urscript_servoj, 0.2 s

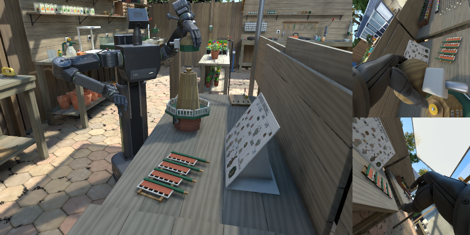R joints 93 79 -122 127 -26 -54 95, 536 -323 171, 72 -22 -66, 69 22 68, 28, tips 12 11 104, 13 68 105, 5 36 62, -8 34 55, -18 33 50. L joints 136 9 -114 60 110 -74 45, 601 25 474, 1 0 -100, -100 4 -1, 81, tips 14 17 101, 19 -94 101, 4 -91 105, -10 -90 102, -23 -85 87. Torso joints 638. Base. Camera 1581 -707 582, -77 51 -38, 55 83 0
servoj([1.6272, 1.3760, -2.1247, 2.2124, -0.4599, -0.9499, 1.6603]) # right
rq_move(165) # right
set_thumb([0.012, 0.011, 0.104]) # right
set_index([0.013, 0.068, 0.105]) # right
set_middle([0.005, 0.036, 0.062]) # right
set_ring([-0.008, 0.034, 0.055]) # right
set_little([-0.018, 0.033, 0.050]) # right
servoj([2.3754, 0.1502, -1.9894, 1.0424, 1.9258, -1.2933, 0.7798]) # left
rq_move(0) # left
set_thumb([0.014, 0.017, 0.101]) # left
set_index([0.019, -0.094, 0.101]) # left
set_middle([0.004, -0.091, 0.105]) # left
set_ring([-0.010, -0.090, 0.102]) # left
set_little([-0.023, -0.085, 0.087]) # left
set_torso([0.638])
set_base([0.000, 0.000, 0.0000])

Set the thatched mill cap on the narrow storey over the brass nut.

servoj([1.6267, 1.3756, -2.1248, 2.2098, -0.4604, -0.9475, 1.6623]) # right
rq_move(166) # right
set_thumb([0.012, 0.011, 0.105]) # right
set_index([0.012, 0.068, 0.105]) # right
set_middle([0.006, 0.036, 0.062]) # right
servoj([2.3736, 0.1464, -1.9889, 1.0354, 1.9268, -1.2955, 0.7768]) # left
set_thumb([0.008, -0.004, 0.105]) # left
set_index([0.017, -0.066, 0.106]) # left
set_middle([0.006, -0.071, 0.106]) # left
set_ring([-0.009, -0.082, 0.104]) # left
set_base([-0.027, 0.021, -0.0002])
